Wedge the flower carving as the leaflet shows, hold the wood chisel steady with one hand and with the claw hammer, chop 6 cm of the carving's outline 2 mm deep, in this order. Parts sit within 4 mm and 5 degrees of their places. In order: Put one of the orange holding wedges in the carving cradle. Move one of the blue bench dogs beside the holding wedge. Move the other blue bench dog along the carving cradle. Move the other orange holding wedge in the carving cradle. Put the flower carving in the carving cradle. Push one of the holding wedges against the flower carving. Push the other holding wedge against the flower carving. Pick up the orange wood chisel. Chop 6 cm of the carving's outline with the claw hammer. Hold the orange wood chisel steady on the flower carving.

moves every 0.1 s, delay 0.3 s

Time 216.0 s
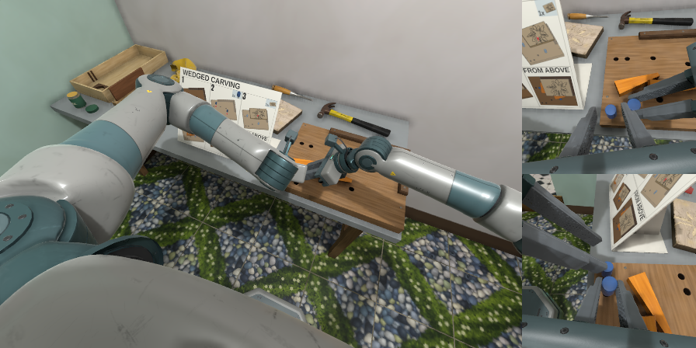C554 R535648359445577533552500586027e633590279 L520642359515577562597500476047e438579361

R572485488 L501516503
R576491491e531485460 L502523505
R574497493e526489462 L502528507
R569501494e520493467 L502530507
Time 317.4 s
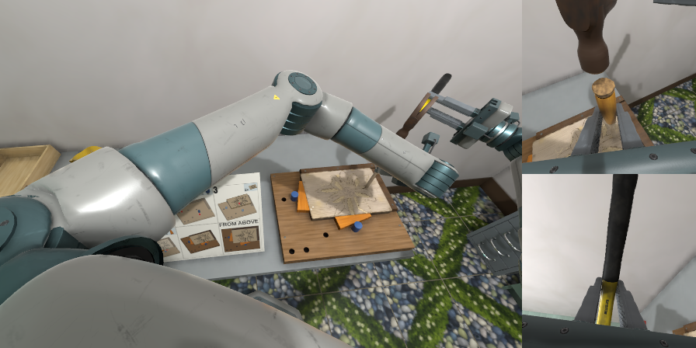C554 R621608391428503569505600500030e633604268 L602639365516567572598499479027e515566341

R498539499500499485500
R499615498497499463500
R499555498498500483500
R500445497500500519500
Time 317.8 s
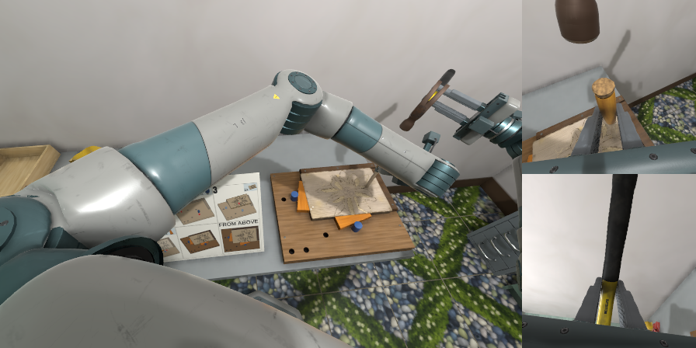C554 R621589391429488569483599500027e633604267 L602639365516567572598499479027e515566341

R497404496504499528500
R498432498504499517500
R497539499499499485500
R498615499497500463500
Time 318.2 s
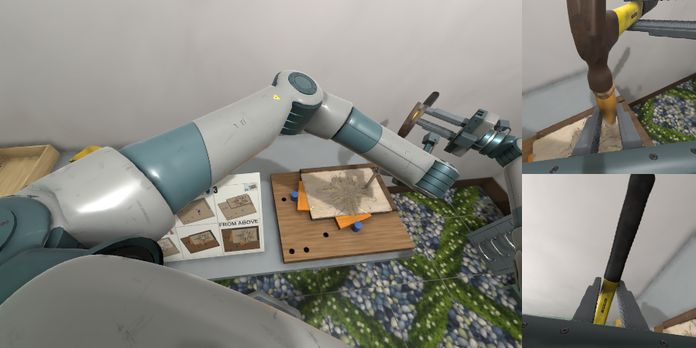C554 R621600391428496569493600498027e633604266 L602639365516567572598499479027e515566340

R499556498498500483500
R500445497500500519500e498499504
R498406496504499527500
R498433498504500516500
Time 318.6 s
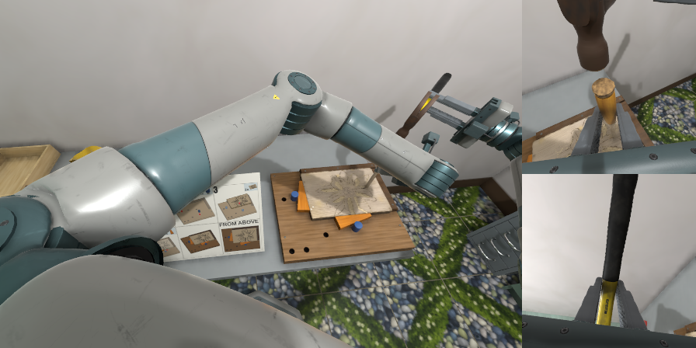C554 R621609391428504569504600498031e633604268 L602639365516567572598499479027e515566341

R497539498500499485500
R498614499497500464500
R500555498499500483500
R500445498500500519500
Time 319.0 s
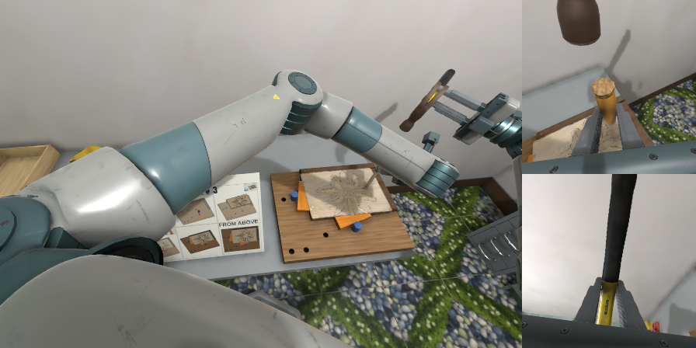C554 R621589391428488569484599500027e633604267 L602639365516567572598499479027e515566341

R497404496503499527500
R497433498503499517500
R497539498499499485500
R499615499497499463500
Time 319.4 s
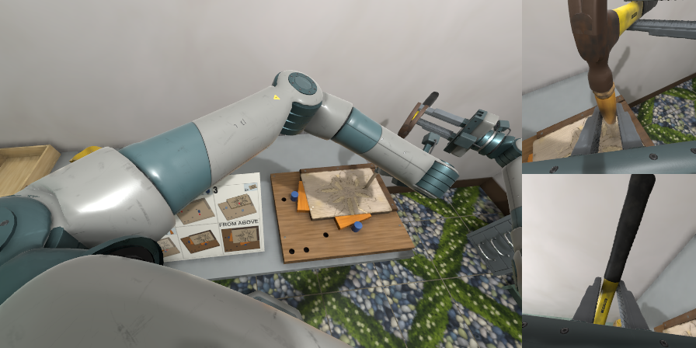C554 R621600391428496569493600499028e633604267 L602639365516567572598499479027e515566340

R500556499499500483500
R500447498500500518500e498499504
R497418496502500523500
R497442497503500514500
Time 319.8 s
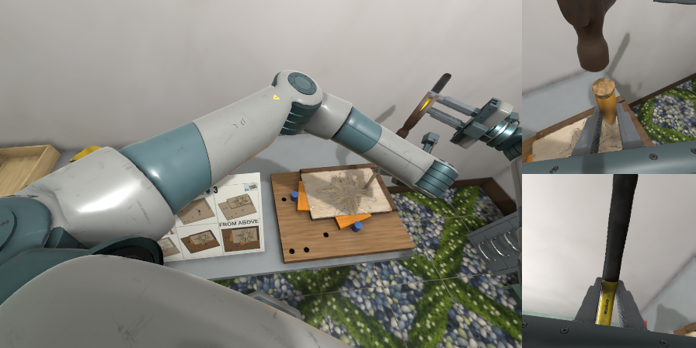C554 R621607391427503569505600500030e632604268 L602639365516567572598499479027e515566341

R497484497501499503500
hold
hold
hold
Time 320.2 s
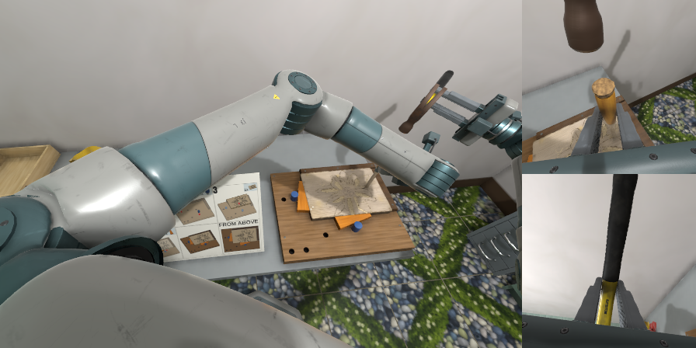C554 R621591391428490569486599500027e633604267 L602639365516567572598499479027e515566341

hold
hold
R497485499499500505500
R496488499
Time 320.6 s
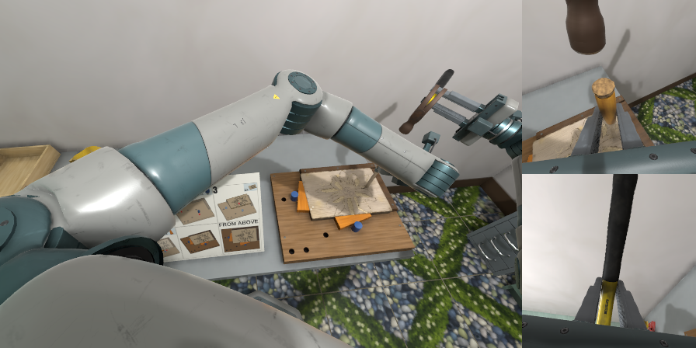C554 R621592391428490568488599501027e632604267 L602639365516567572598499479027e515566340

R496552500498500484500
R498611498497500465500
R500553498498500484500
R501445497500500519500
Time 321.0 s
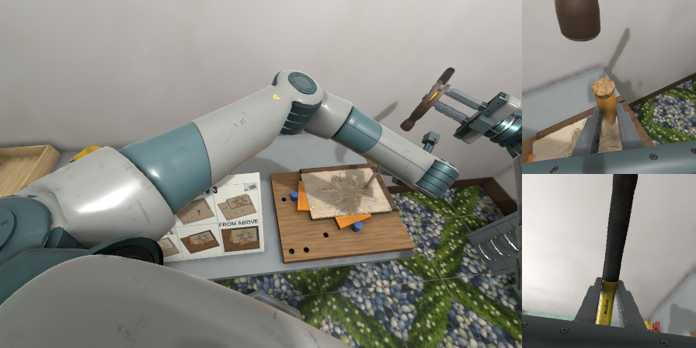C554 R621597391427495569494600501027e633604267 L602639365516567572598499479027e515566341

R498406497503499527500
R498433499504500517500
R497539499500499485500
R499615499498500463500
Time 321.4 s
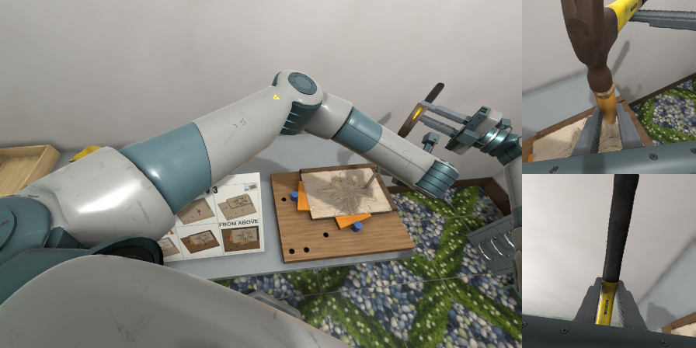C554 R621595391428492569488599499026e632604267 L602639365516567572598499479027e514566340

R500556498498500483500
R500445497500500519500e499499503
R497405496503499527500
R497432498504499516500
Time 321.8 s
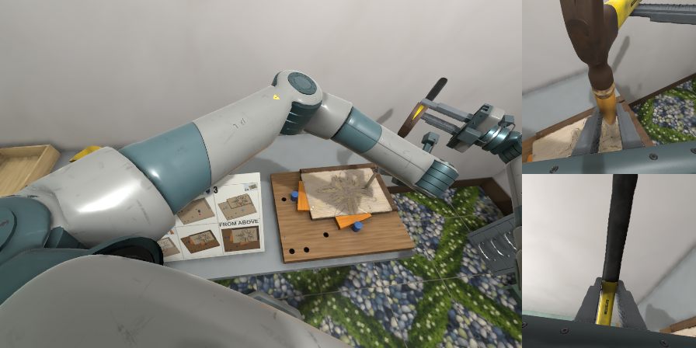C554 R621610392428504569503600498031e632604268 L602639365516567572598499479027e515566341

R496539499500499485500
R498615499497499463500
R500556498498500483500
R501445497500500519500
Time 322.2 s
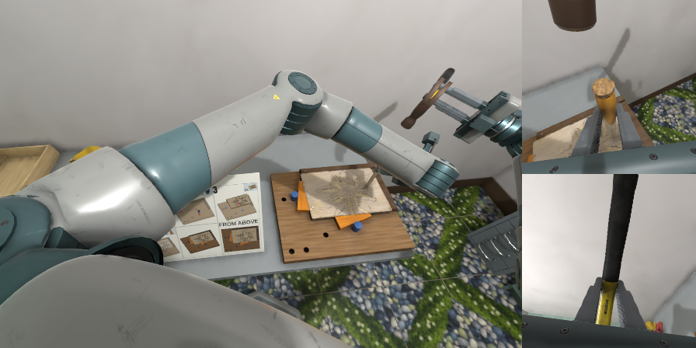C554 R621591391428490569487599500027e633604268 L602639365516567572598499479027e515566341

R498405496504500527500
R497433498505500515500
R496539498501499484500
R498615498498499462500
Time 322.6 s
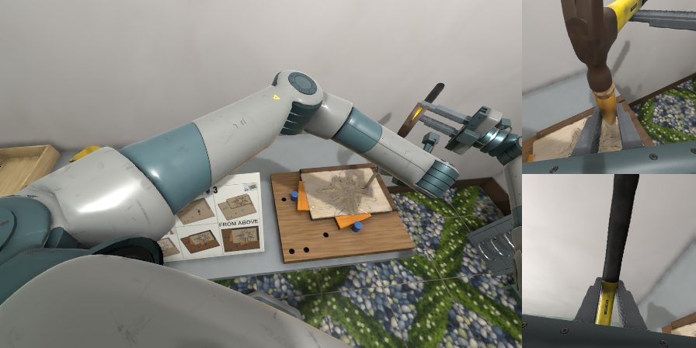C554 R621591391428489569485599500026e632604267 L602639365516567572598500479027e514566340

R500555498499500483500e494502506
R501445497500500519500
R498405496504499526500
R497433498503499516500
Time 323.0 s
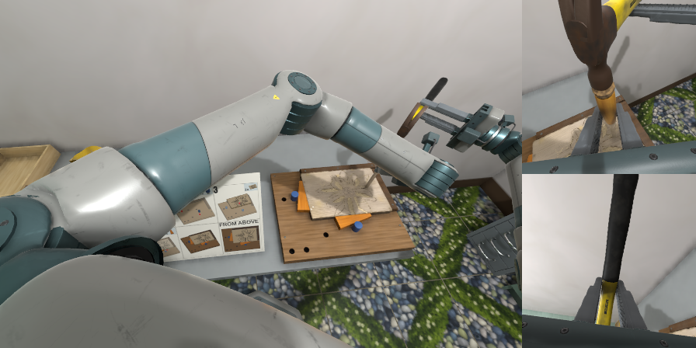C554 R621610392428504569504600499032e632604268 L602639365516568572598499479027e515566341

R496538499499499485500
R498615499497500463500
R500556498499500483500
R501447497500500518500
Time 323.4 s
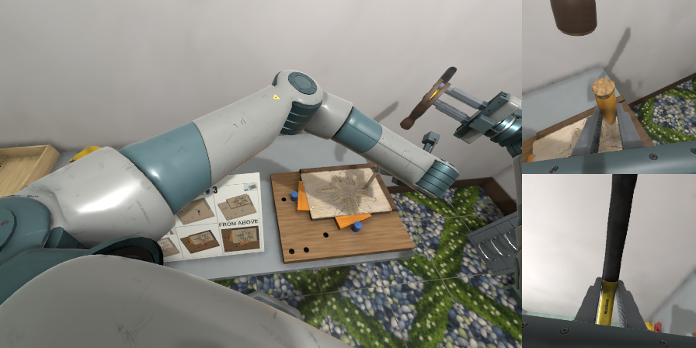C554 R621591391428490569488599501027e633604268 L602639365516567572598499479027e515566341

R498417496503499524500
R497442498503499514500
R497483498501499503500
R497501499
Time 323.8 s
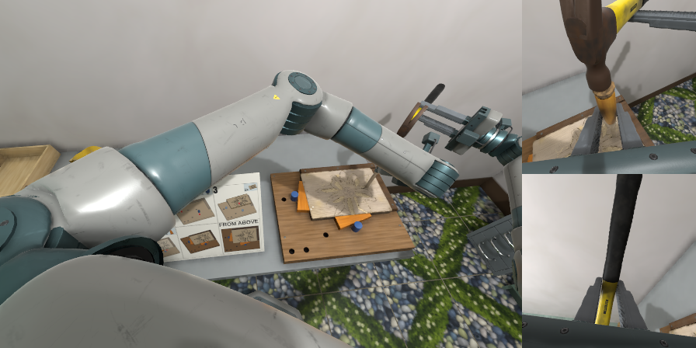C554 R621596391428493569491600500027e632604267 L602639365516567572598499479027e514566340

hold
R498498499499500502500
hold
hold
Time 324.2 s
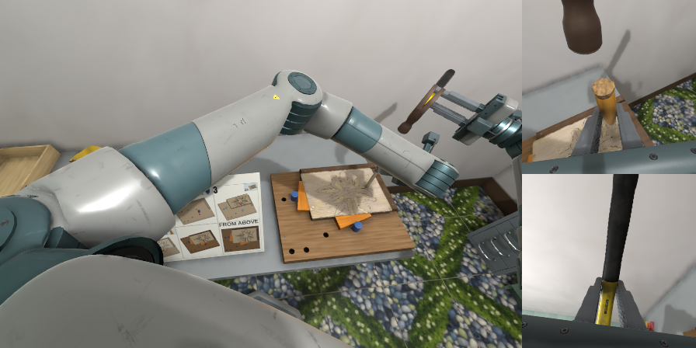C554 R621592391428491568489599502027e633603267 L602639365516567572598499479027e515566340

R499497499 L498498499
R500497498 L499495499499501500500
R501497497499500502500 L500493499499506500500
R503497496 L502491498499512500500
R504497496 L504491498499518500500e484486515
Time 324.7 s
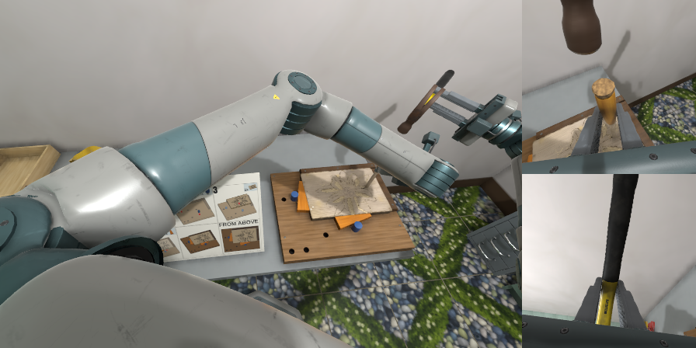C554 R621592391428491568488599501027e633603267 L602639365516567572598499479027e514566341

R505497496 L505493497499523500500e479486518
R506496496 L506494497499524501500
R505497496 L506496496499524501500
R503497497 L505496496499520500500
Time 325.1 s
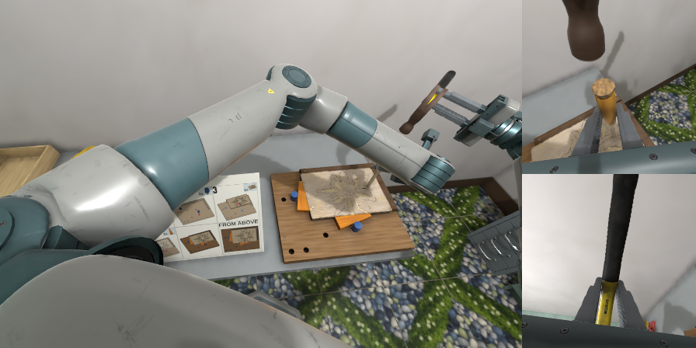C554 R623592390427490568488599501027e633603267 L604637365527568568593499464027e509561345

R501497497 L502497497499514500500
L500497497500508500500
L499497498500504500500
hold
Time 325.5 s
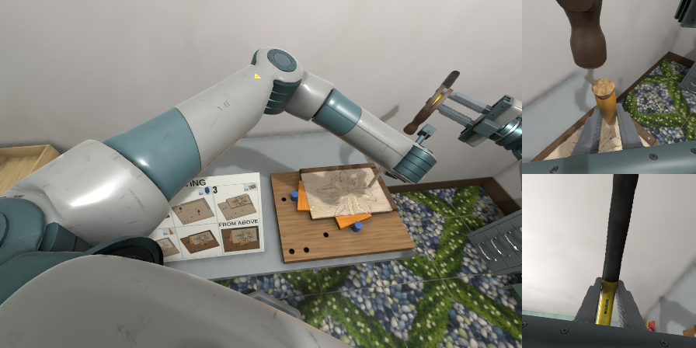C554 R625592389428490568488599501027e634602266 L606636364541569559582499443027e503559349

L499498499
hold
hold
R497493499499500502500 L498503500501499499500
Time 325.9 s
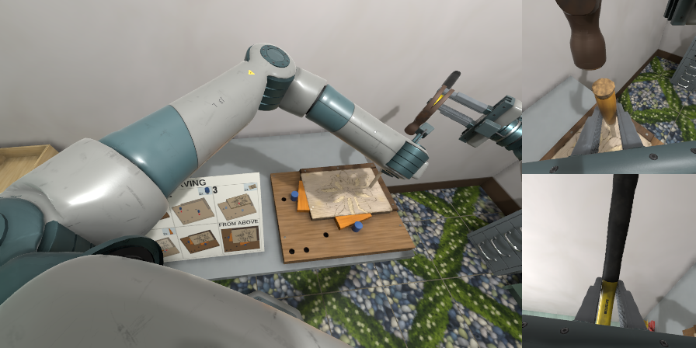C554 R625592389428490568488599501027e634602266 L606636364543570557580499441027e501558350

R497489499500500504500 L498507500
R498485499500500505500 L498510499
R498484499500500505500 L498509499
R498483499500500505500 L498506499
R498497499499500501500
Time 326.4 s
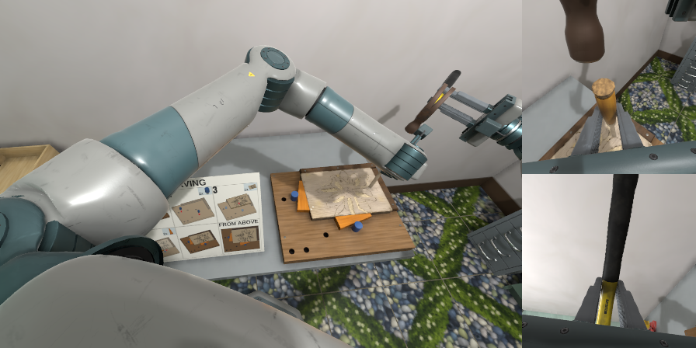C554 R625590389428489568485599501027e634602266 L606638364543569558581499441027e502560350

R498565500497501480500 L498502499
R499621499496500463500
R499557499498500484500
R499446498500500519500e498498505
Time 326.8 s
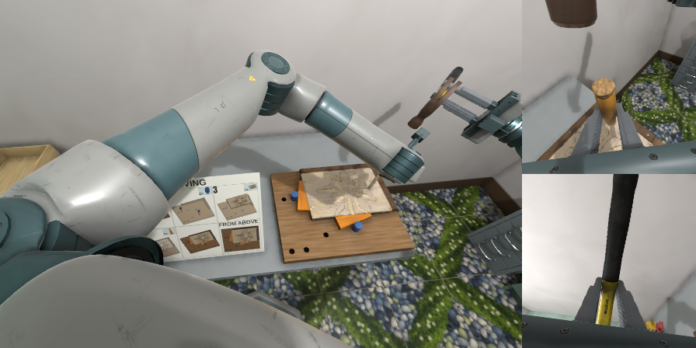C554 R625596390428495569494600501027e634602267 L606639364543568559581499441027e502561350

R497406497503499526500e500496502
R499434498504499515500e499494505
R498539498500499484500
R499614499498499462500
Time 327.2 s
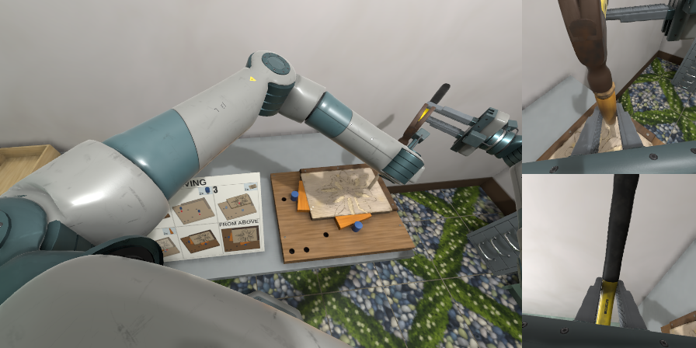C554 R625595390428492569488599500027e633603267 L606639364543569559581499441027e502561350

R499555499499500482500
R500445498500500519500
R497406496504499528500
R498432497504499517500
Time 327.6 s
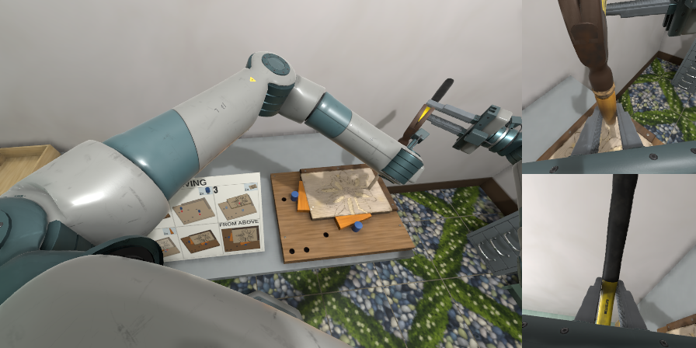C554 R625609390428504569504600498030e633602269 L606640364543568559581499441027e502562350

R497538498500499485500
R498614498497500463500
R499556499498500483500
R500445498500500519500
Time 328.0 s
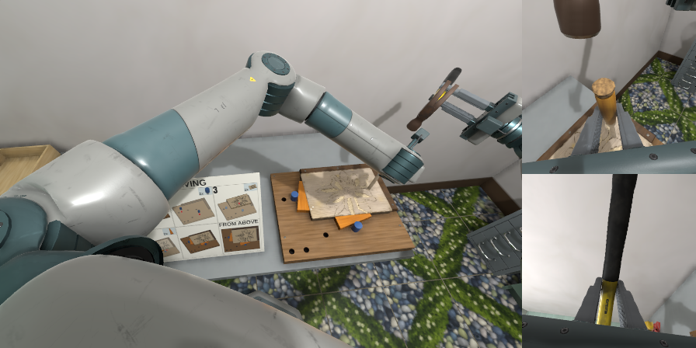C554 R625591390428490568488599501027e634602268 L607639364544568559581499441027e502562350

R498405496504499527500e500498501
R498432497504499517500
R497539498500499486500
R497614499497500464500
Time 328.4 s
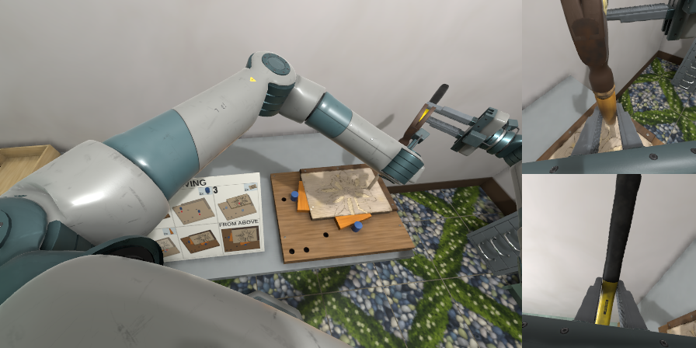C554 R625591390428490569486599501027e634602267 L606640364543568559581499441027e502561350

R499555499498500483500
R499445498500500519500
R498405496504499527500
R497433497504499516500
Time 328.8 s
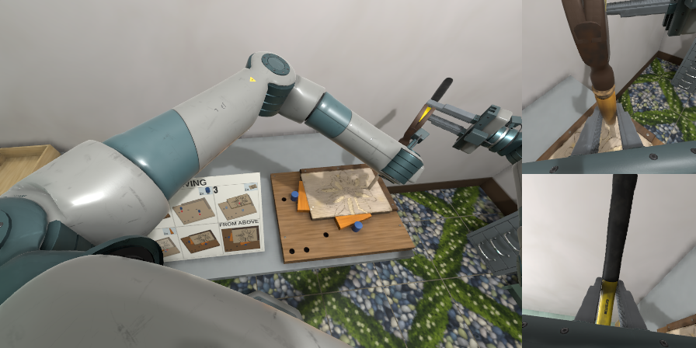C554 R625610390428505569505600499032e633603269 L606640364543568559581499441027e502562350

R498539498499500485500
R498614498497500463500
R499555499498500483500
R500447498500499518500
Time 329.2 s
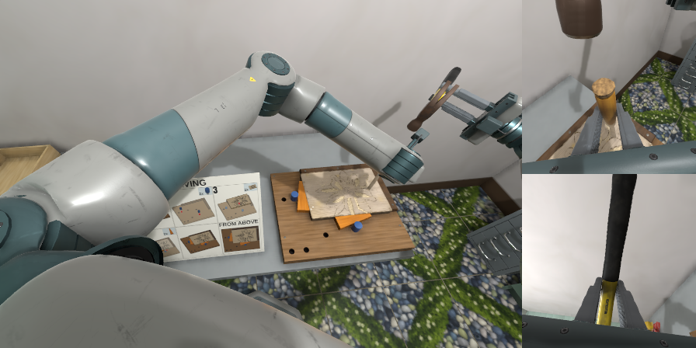C554 R625597390428495569495600501027e634602268 L607640364544568559581499441027e502562350

R498416496504499525500e500498502
R498443497504499514500e498497504
R497483497
hold
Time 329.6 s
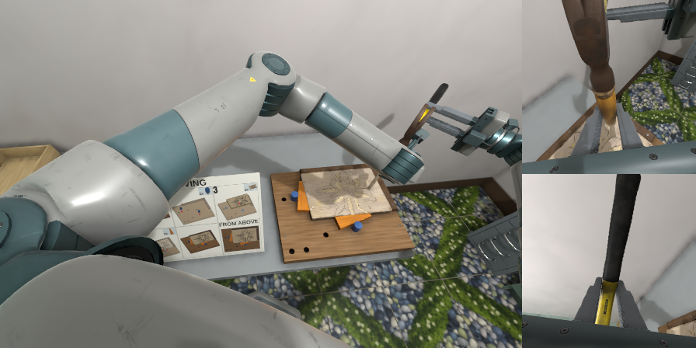C554 R625593390428491569488599501027e634602267 L606640364543568559581499441027e502561350

R498499500500500500500
hold
R498497499498500502500
hold
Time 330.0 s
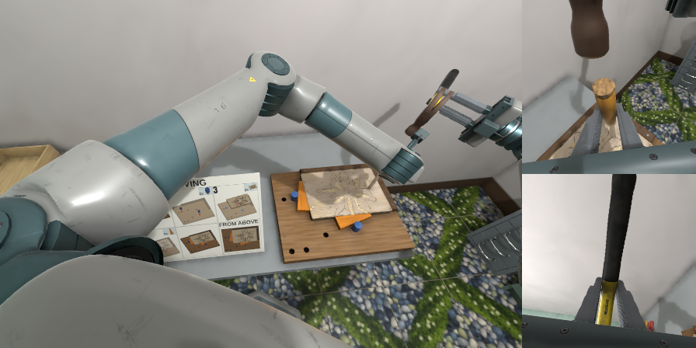C554 R625592389427490568489599502027e633602268 L606640364543568559581499441027e502562350

hold
hold
R496484500500500505500
R494485501
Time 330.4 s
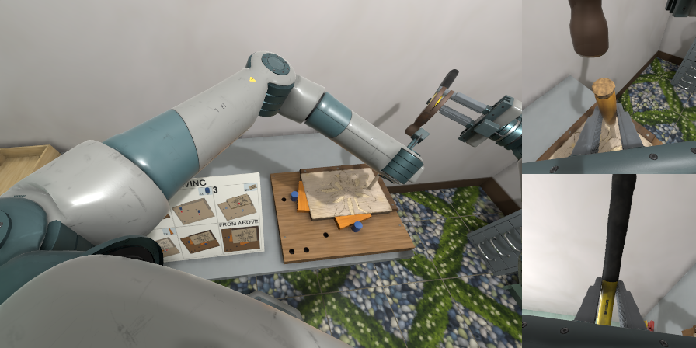C554 R625592390427490568488599501027e633602268 L606640364543568559581499441027e502562350

R494550501498501484500
R497610499495500465500
R499553497497500484500
R501444497501500519500
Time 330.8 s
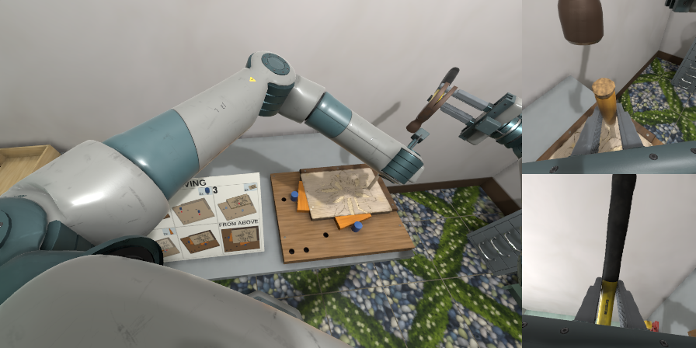C554 R624592390428490568488599501027e633602268 L606640364543568559581499441027e502562350

R498405496504499527500
R497433499504499517500
R497539499499499485500
R499615499496499463500
